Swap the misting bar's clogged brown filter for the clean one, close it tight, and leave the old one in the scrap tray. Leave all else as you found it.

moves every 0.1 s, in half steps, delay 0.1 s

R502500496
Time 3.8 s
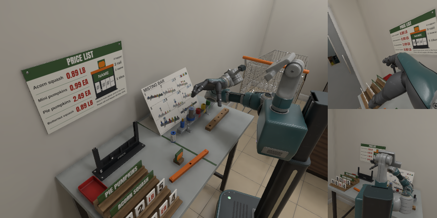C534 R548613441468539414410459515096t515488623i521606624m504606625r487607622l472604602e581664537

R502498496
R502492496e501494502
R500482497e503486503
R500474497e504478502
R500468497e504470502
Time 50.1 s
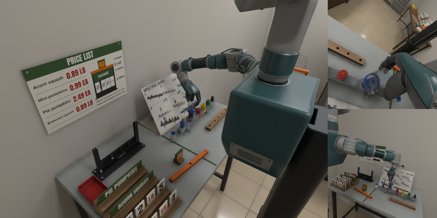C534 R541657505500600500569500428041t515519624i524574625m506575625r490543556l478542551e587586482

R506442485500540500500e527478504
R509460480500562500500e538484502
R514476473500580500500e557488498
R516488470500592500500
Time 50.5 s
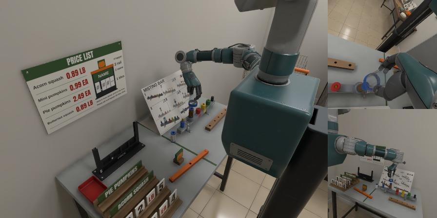C534 R542646503500600500541500409041t515519624i524574625m506575625r490543556l478542551e594581482

R515490467500598500500
R517492465499600502500
R517494465501602503500
R517502465502602501500
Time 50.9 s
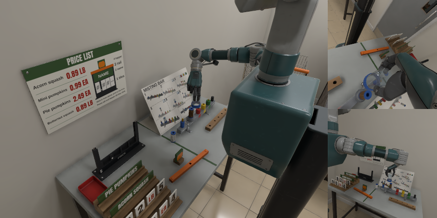C534 R545644497500600500473500404041t515519624i524574625m506575625r490543556l478542551e612580479

R515516464502602501500
R514542466502600501500
R514562466501598503500
R513568470501590503500
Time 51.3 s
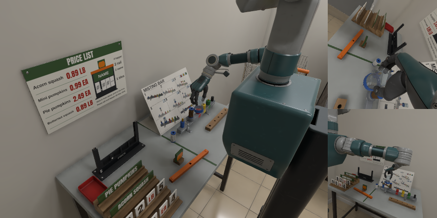C534 R548650490501600500416501446041t515519624i524574625m506575625r490543556l478542551e632575471

R514566473502580501500
R511560476503568499500
R509546480502552501500
R505532482502538501500
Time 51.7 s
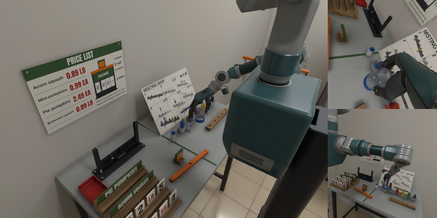C534 R551663486501600500400501498041t516519624i524574625m506575625r490543556l478542551e640571466

R503526485502532501500
R503528485500530500500
R504528483500532500500
R504528483500532500500
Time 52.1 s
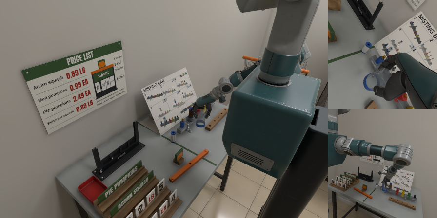C534 R552669484500600499402500521041t516519624i524574625m506575625r490543556l478542551e640571466

R506532485500532500500
R506538487503534499500
R505542486502534501500
R502542487502534501500
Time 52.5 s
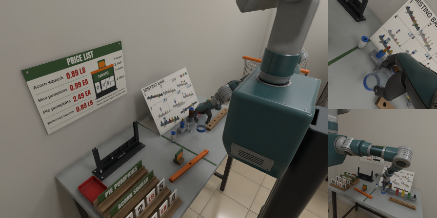C534 R553677481500600500410501543041t516519624i524574625m506575625r490543556l478542551e638574467

R502546489502528501500
R503548492500520500500
R503536495500510500500e478518511
R499520497
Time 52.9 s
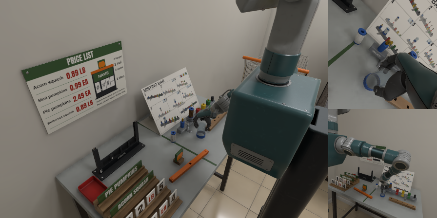C534 R554687480500600499419500558041t516519624i524574625m506575625r490543556l478542551e633580470

R498506499
hold
hold
Rt501513498i499494499m501493498
Rt500501500i500499500m500499500
